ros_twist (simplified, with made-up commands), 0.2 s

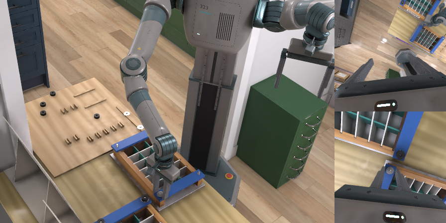R 730 -29 944, 0 0 -100, -44 -90 1, 38. L 576 360 1454, 0 0 -100, 0 -100 0, 128. Base. Camera 1837 225 2320, -74 -17 -65, -28 96 7

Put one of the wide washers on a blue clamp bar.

right_twist: {linear: {x: -0.024, y: -0.061, z: 0.063}, angular: {x: 0.00, y: 0.01, z: 0.00}}
right_gripper: {position: 0.038}
left_twist: {linear: {x: 0.000, y: 0.000, z: 0.000}, angular: {x: 0.00, y: 0.00, z: 0.00}}
left_gripper: {position: 0.128}
cmd_vel: {linear: {x: 0.000, y: 0.000}, angular: {z: 0.00}}
